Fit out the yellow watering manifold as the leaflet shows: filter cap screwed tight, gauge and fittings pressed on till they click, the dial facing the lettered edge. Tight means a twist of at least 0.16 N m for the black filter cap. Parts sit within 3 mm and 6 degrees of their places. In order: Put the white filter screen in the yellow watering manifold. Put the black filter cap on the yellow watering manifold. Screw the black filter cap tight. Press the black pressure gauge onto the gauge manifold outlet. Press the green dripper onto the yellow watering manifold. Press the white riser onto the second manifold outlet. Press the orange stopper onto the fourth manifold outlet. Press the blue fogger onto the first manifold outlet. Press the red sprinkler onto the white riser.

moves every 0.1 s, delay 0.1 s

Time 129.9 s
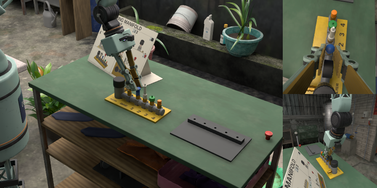C531 R494716632537587469437500423022e458525654

R501509499
hold
hold
R501504499
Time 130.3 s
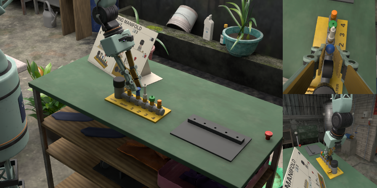C531 R494717632538587469437500422022e458525655

R500500500
R500499500
R500498500
hold
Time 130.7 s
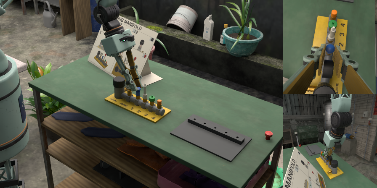C531 R494717632537588469437499423022e458525654

hold
R499498500500500499513
hold
hold
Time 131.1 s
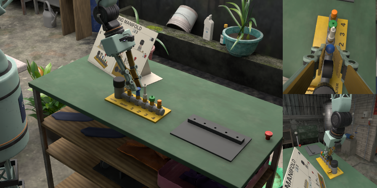C531 R494717632537588470437500422022e458525654

hold
hold
hold
R500496500
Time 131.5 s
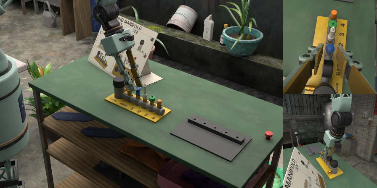C531 R494716632537588469437500423036e458524654

R499490501
R504478499500500500512
R515466494499500500500
R530464487498499498520
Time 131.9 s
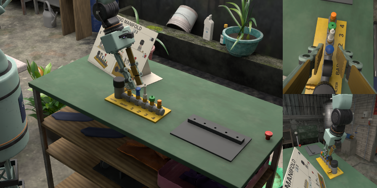C531 R494712632537587469437500422036e455520652

R541471481497498496500
R548480478496497494500
R551485477496497493500
R551489476496497492500
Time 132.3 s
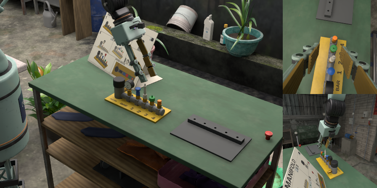C531 R507700627541586468439500421056e455512640

R552493476496497492500
R553496476495497492500
R553497476496497492500
R553499476496497492500
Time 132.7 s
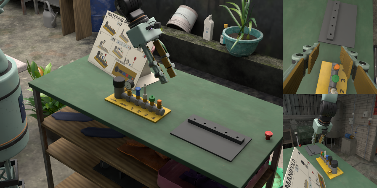C531 R528696617548581466442500419056e462514631

R552501476496498493500
R552502477496497493500
R552504476496497493500
R551505475497497492500
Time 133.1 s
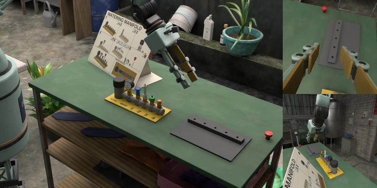C531 R550696607555575463444500417056e472521624

R552507476497497492500
R552509477497497493500
R551510477497496493500
R551511477497496493500
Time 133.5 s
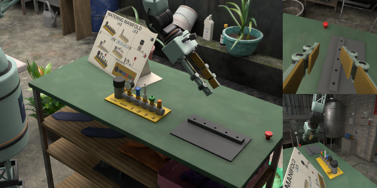C531 R571698597562569462447500415056e482530616

R551513476496496492500
R551516476496496492500
R550519477497496492500
R548521477497496492500
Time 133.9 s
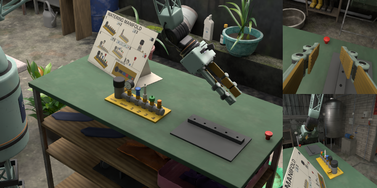C531 R594704586569561461450500413056e492543609

R546525479496496492500
R542530481496496492500
R536534483
R527533487499497495500
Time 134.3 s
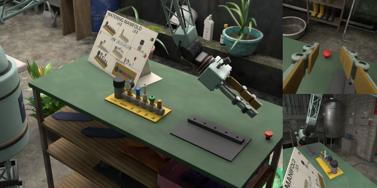C531 R613713577575553460453499412056e503560602

R516526492
R506517498
R501508500
hold
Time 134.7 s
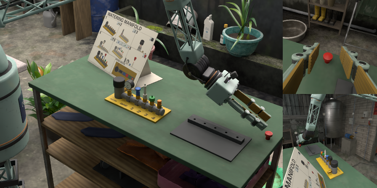C531 R621724573577550461455500411056e508574599

hold
hold
R503504499500500500488
R506509498
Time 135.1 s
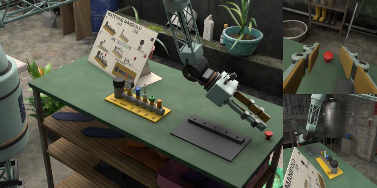C531 R621724573578550462456500410056e508574599

R509516497
R510519495
R510518495
R508514496
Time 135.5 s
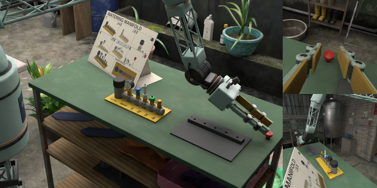C531 R625730572577550461455500411044e510580598

R505510498
R504506498
R502502499
hold
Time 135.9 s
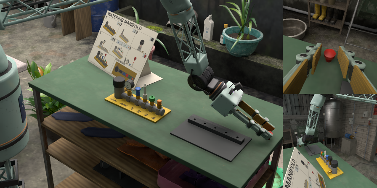C531 R627734571578550461455500411044e512585597

hold
R500500500500500500460
R500500500500500500460
R500500500500500500460
hold
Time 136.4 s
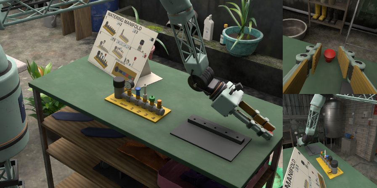C531 R627734571578550462456500410044e512585597

R500500500500500500465
hold
hold
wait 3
R499493500
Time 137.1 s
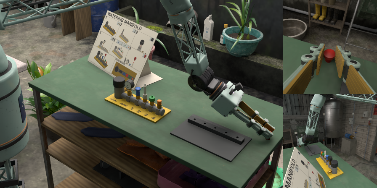C531 R627734571578550462456500410028e512585597

R496484502
R482474508500502501500
R468470514500503501500
R457471518500504501500
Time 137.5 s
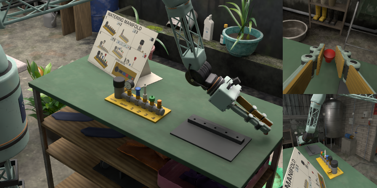C531 R623727573578550462455501411028e510579598

R454476519499505501500
R452479521499505501500
R452480521
R452482521499504501500
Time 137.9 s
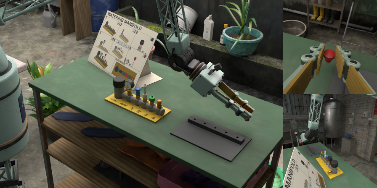C531 R603717581576550459452501412028e503564606

R451484521499504501500
R451484521499505501500
R450484521
R450485522499504501500
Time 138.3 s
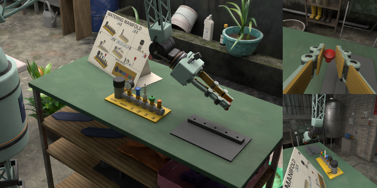C531 R586710589575550457450501414028e496553617

R450486522498504500500
R450487522498504501500
R450488522499504501500
R449488522499504501500
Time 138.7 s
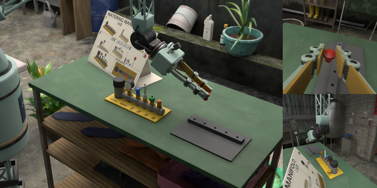C531 R563704599574550455447501415028e487545630

R449489522499504500500
R450489522499504500500
R449489522499504501500
R449491523499504501500
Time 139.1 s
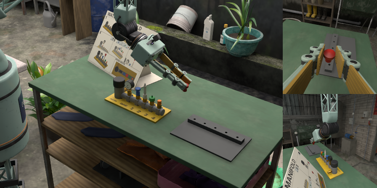C531 R542698608573550453445501417028e477539643

R449492523499504501500
R448493523499505501500
R448494522499505501500
R450498522499505501500
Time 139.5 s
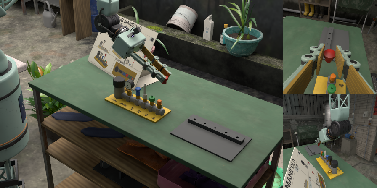C531 R521695618570550450441501419028e464535659

R454502520499505501500
R467506514
R481509508499503501500
R493508503
